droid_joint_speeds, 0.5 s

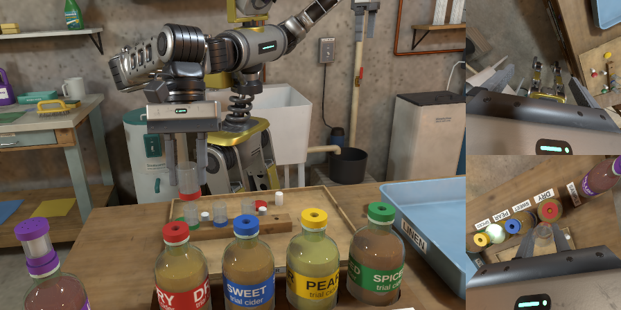R joints 93 92 -78 75 -105 91 40, 350 -677 279, 15 -24 -96, -86 -51 -1, 35. L joints 136 33 -105 98 -51 97 -118, 382 128 427, 0 0 -100, 0 -100 0, 110. Torso joints 471. Base. Camera 717 -1050 529, -55 74 -38, 82 57 -5

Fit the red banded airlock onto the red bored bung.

[0.00, -0.16, 0.07, -0.47, -0.06, -0.03, -0.34, 0.82, 0.00, 0.00, 0.00, 0.00, 0.00, 0.00, 0.00, 0.00, 0.000, 0.000, 0.000, 0.000]
